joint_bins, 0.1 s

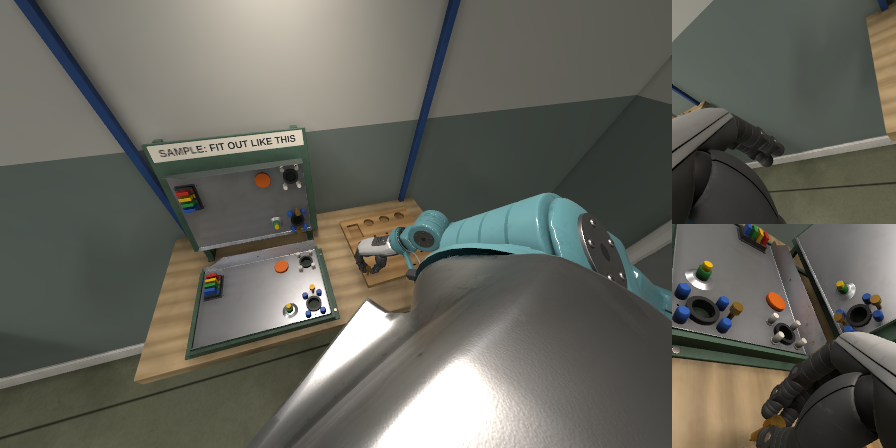R joints -51 36 32 133 54 -51 -12, 238 -385 94, 1 0 -100, 97 24 1, 7, tips 15 34 125, 23 55 125, 6 57 126. L joints 11 65 -5 144 49 -88 49, 362 302 255, 0 0 -100, -100 0 0, 96, tips 15 12 123, 21 -106 124, 4 -106 125. Torso joints 435. Base. Head -50 46. Camera 84 -62 633, 45 -53 -72, -76 -65 0

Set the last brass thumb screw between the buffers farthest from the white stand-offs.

134 134 117 131 126 127 126 0 128 129 128 128 127 127 128 127 128 128 128 128 128 128 128 128 255 128 128 128 128 128 128 128 128 128 128 128 128 128 128 128
